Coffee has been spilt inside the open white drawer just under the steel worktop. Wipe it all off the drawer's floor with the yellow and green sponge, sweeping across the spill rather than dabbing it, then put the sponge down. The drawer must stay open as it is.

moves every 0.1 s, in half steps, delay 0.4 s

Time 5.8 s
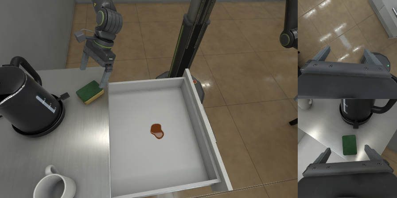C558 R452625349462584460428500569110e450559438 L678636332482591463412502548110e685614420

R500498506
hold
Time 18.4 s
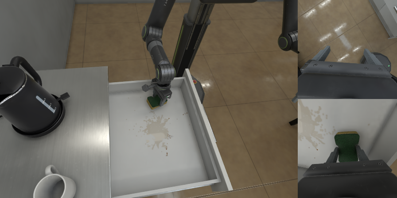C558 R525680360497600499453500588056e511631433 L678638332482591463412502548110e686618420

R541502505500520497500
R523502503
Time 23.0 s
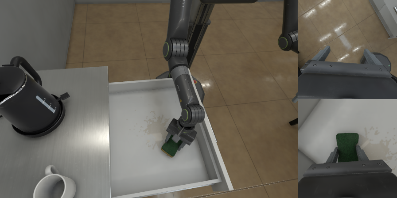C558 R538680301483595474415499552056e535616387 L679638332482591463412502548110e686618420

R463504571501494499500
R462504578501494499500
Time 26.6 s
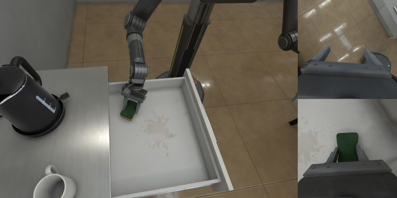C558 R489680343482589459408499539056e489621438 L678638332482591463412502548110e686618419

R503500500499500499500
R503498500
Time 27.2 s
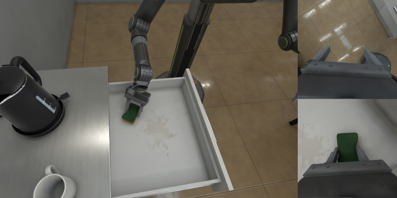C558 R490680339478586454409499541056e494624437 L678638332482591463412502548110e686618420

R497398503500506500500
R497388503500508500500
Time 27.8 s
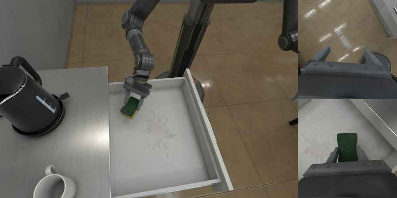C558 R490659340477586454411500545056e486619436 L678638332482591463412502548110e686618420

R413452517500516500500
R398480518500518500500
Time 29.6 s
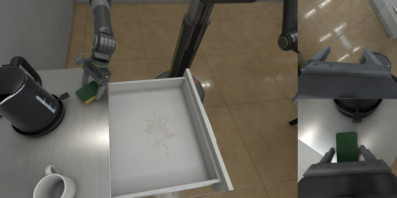C558 R446644346464586463428499569085e456583438 L678638332482591463412502548110e686618420

R503484506
R507470510
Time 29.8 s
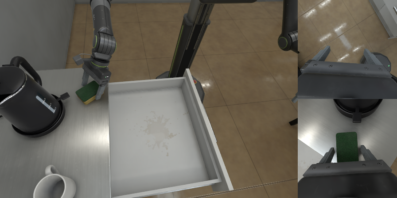C558 R446644346464586463428499569085e456583438 L678638332482591463412502548110e686618420

R514452517
R522436523
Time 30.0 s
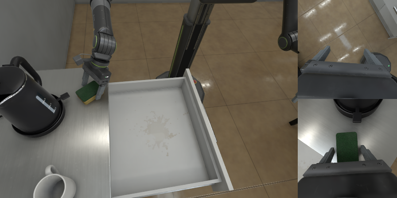C558 R446644346464586463428499569085e456583438 L678638332482591463412502548110e686618420

R529432533
R533436537
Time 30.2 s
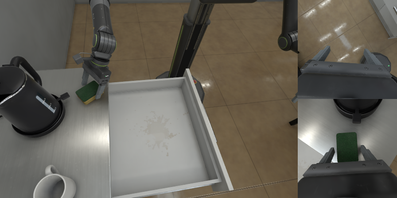C558 R446642346464586463428499569085e456582438 L678638332482591463412502548110e686618420

R528452529
R518470519
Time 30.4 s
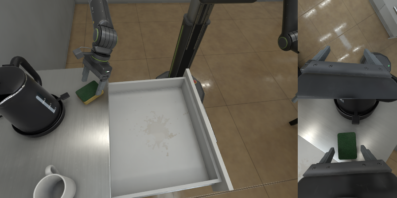C558 R448637348464586463428499569085e453576439 L678638332482591463412502548110e686618420

R508486511
R503494506
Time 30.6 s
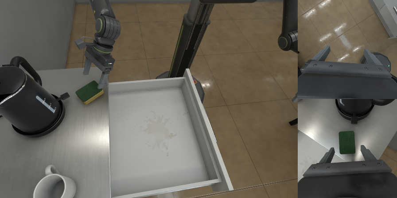C558 R452630352464585463428499569085e450564439 L678638332482591463412502548110e686618420

R501496504
hold
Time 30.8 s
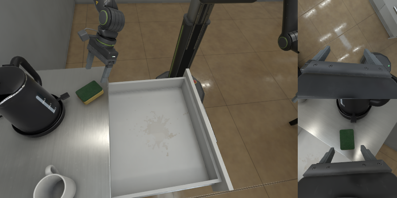C558 R454625354464586463428499569085e449551437 L678638332482591463412502548110e686618420

hold
hold
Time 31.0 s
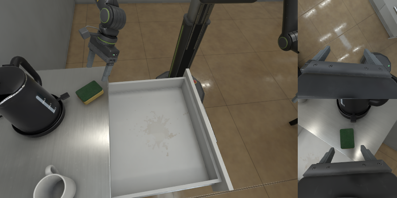C558 R455625355464586463428499569085e449546436 L678638332482591463412502548110e686618420

hold
hold
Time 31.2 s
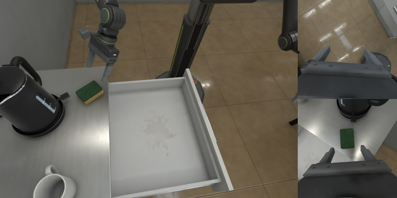C558 R455624355464586463428499569085e449545436 L678638332482591463412502548110e686618420

hold
hold
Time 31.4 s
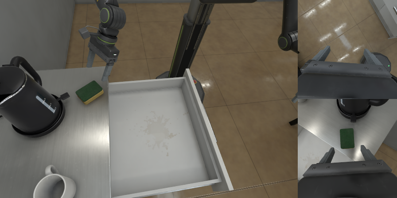C558 R455624355464586463428499569085e449545436 L678638332482591463412502548110e686618420

hold
hold
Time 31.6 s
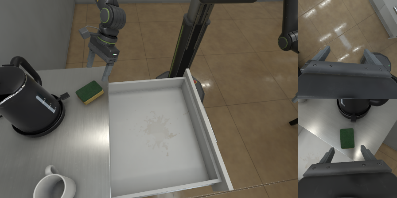C558 R455624355464586463428499569085e449545436 L678638332482591463412502548110e686618420

hold
hold
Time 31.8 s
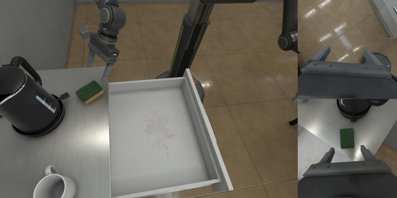C558 R455624355464586463428499569085e449545436 L678638332482591463412502548110e686618420

hold
hold
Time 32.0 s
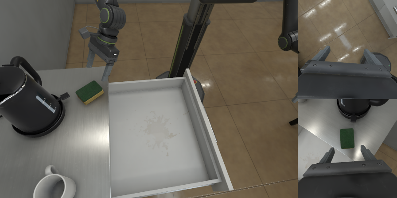C558 R455624355464586463428499569085e449545436 L678638332482591463412502548110e686618420

hold
hold
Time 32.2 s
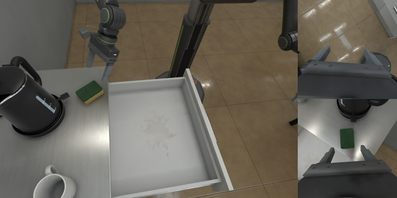C558 R455624355464586463428499569085e449545436 L678638332482591463412502548110e686618420

hold
hold
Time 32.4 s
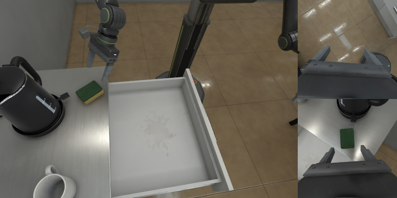C558 R455624355464586463428499569085e449545436 L678638332482591463412502548110e686618420

done
